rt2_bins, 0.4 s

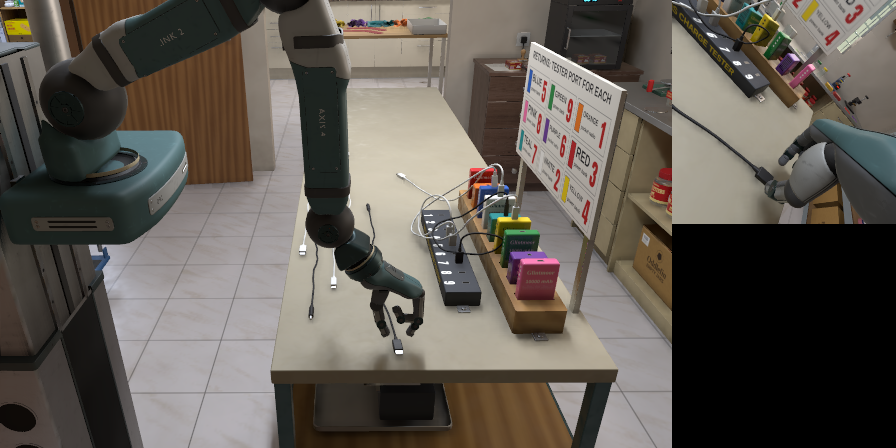R 521 -8 43, 0 -7 -100, 100 5 0, 15, tips 15 26 124, 15 68 125, 7 43 74. Base. Camera 441 -782 639, -3 89 -45, 100 2 -1

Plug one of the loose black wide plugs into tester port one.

0 128 133 108 126 128 132 217 128 128 128 128 128 128 128 128 128 128 128 128
